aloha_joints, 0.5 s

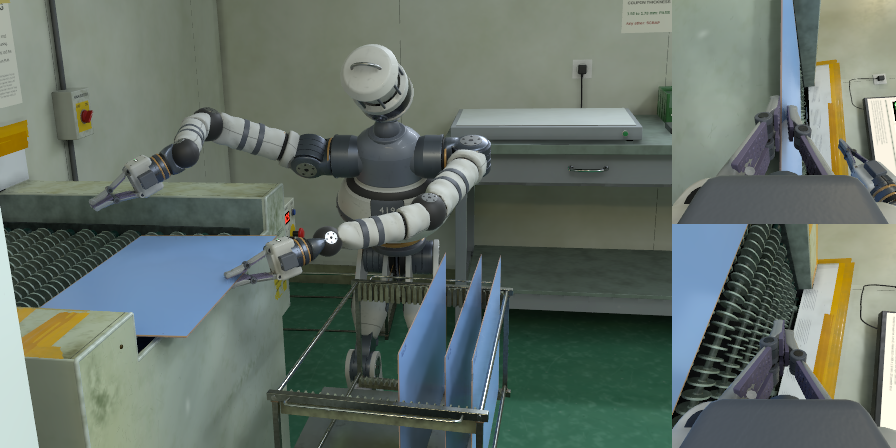R joints 165 61 33 90 -137 -62 -3, 566 -582 230, 62 -69 -36, 24 -27 93, 0. L joints 96 -12 99 45 -142 -9 114, 628 -248 84, 62 -77 -18, 1 -22 97, 7. Torso joints 376. Camera 2203 349 686, -93 -22 -28, -22 98 -4
[1.674, -0.202, 1.727, 0.784, -2.472, -0.151, 1.995, 0.06, 2.884, 1.066, 0.581, 1.564, -2.389, -1.091, -0.051, 0.00, 0.376]

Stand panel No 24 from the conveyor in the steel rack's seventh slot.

[1.929, -0.218, 1.647, 0.821, -2.171, -0.312, 1.923, 0.00, 2.885, 1.066, 0.581, 1.565, -2.389, -1.091, -0.051, 0.00, 0.376]
